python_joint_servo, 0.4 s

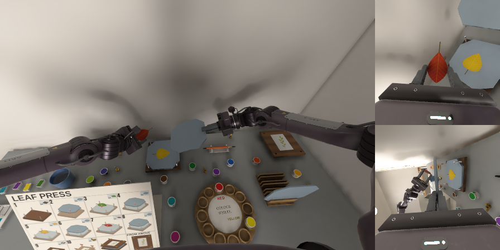R joints 81 51 -108 80 -12 52 -33, 559 -109 211, 2 93 -36, -1 -36 -93, 4. L joints 75 66 -104 112 -12 -29 45, 578 196 168, 74 -25 -63, -66 -49 -58, 51. Torso joints 800. Base. Camera 136 -5 711, 67 -4 -74, -6 -100 0
right.servo_j([1.407, 0.889, -1.891, 1.399, -0.213, 0.911, -0.575])
right.gripper.move(0.004)
left.servo_j([1.313, 1.144, -1.822, 1.959, -0.204, -0.514, 0.787])
left.gripper.move(0.051)
torso.move(0.800)
base.move(0.000, 0.000, 0.000)

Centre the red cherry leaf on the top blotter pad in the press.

right.servo_j([1.407, 0.892, -1.891, 1.402, -0.211, 0.909, -0.578])
right.gripper.move(0.000)
left.servo_j([1.313, 1.145, -1.822, 1.961, -0.203, -0.515, 0.787])
left.gripper.move(0.050)
base.move(0.002, -0.009, 0.047)
